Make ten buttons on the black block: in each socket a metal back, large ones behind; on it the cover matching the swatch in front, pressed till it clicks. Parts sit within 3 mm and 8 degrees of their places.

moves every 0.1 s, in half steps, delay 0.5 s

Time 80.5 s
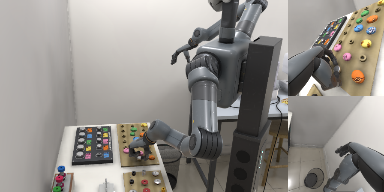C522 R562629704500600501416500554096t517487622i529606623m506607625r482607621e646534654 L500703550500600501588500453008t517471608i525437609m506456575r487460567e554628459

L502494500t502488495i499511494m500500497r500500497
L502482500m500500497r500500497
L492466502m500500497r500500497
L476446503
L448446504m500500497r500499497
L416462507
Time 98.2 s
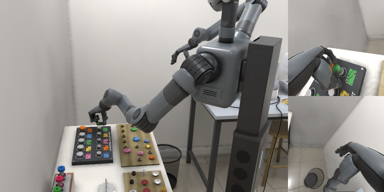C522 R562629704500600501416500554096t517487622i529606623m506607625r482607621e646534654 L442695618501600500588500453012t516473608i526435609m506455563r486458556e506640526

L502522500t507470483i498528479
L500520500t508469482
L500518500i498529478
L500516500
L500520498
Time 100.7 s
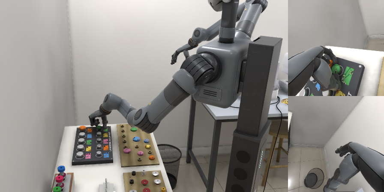C522 R562629704500600501416500554096t517487622i529606623m506607625r482607621e646534654 L443700619500600501588500453017t514476607i526431609m506455563r486458556e507641528

L587482465500508500500r500500501e528518435
L599494462500510500500m500500501r500500501e536520433
L601500462500510498500
L601502462498510498500
L601502462498510500500
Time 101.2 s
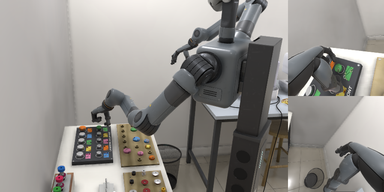C522 R562630704500600501416500553096t517487622i529606623m506607625r482607621e646534654 L450692616500600501587500451026t517483607i527424609m506456574r487460566e508642520

L599506462500510500500
L591512463500510498500e538502447
L573520471500510498500e527498459
L553528480498508498500
L530528489498508498500
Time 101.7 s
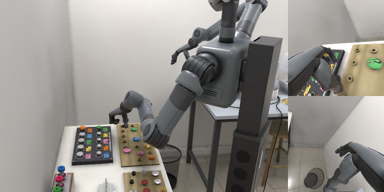C522 R562630704500600501416500554096t517487622i529606623m506607625r482607621e646534654 L477691605500600501582501443026t517483607i527424609m506456575r487460567e519647503

R500500500 L512522494500506500500
L504514498
hold
hold
hold
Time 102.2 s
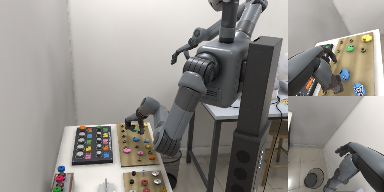C522 R562629704500600501416500554096t517487622i529606623m506607625r482607621e646534654 L494695598500600501578500437026t517483607i527424609m506456575r487460567e526647493

hold
L500514500
L500528500
L500534498
L500530498t500498500i500502500
L500522500t501496500i500504499m500500499r500500499
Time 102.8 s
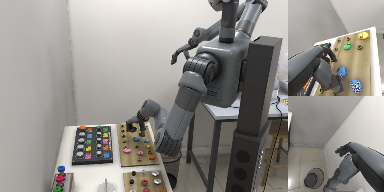C522 R562629704500600501416500554096t517487622i529606623m506607625r482607621e646534654 L495698598500600501577500436026t517483607i527424609m506456575r487460567e528647492

L500514500t500499500i500502500m500500501r500501500
Lt501495500i500505499m500500499r500500499
Lt500501500i500499500m500500501r500500501
hold
Lt500499500i500503500m500500501
